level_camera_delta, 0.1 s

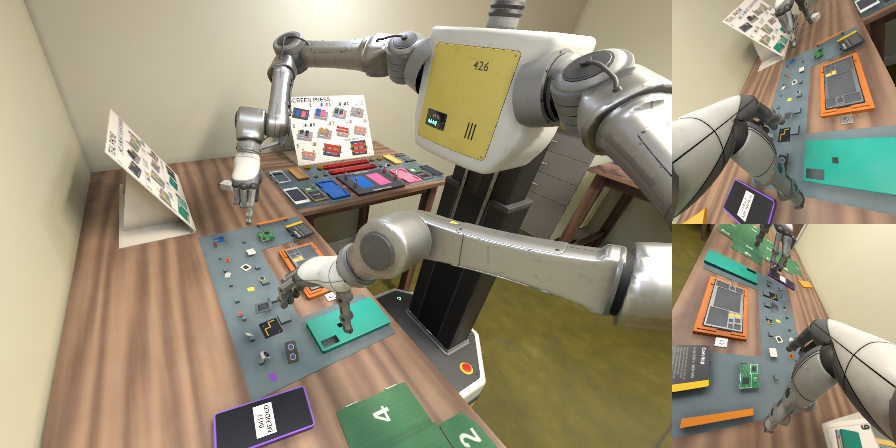R -196 436 735, 0 100 0, 0 0 -100, 73, tips 9 -10 133, 17 111 135, 7 47 82, -11 43 77. L 4 435 390, 0 100 0, 87 0 -50, 104, tips 9 10 133, 25 -112 135, 6 -113 135, -11 -113 131. Base. Camera 528, 4 54 84, 100 -7 0

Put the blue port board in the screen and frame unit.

R499501500500499500499t500502501i499500501m500500499r501500494 L500500500 B500500500
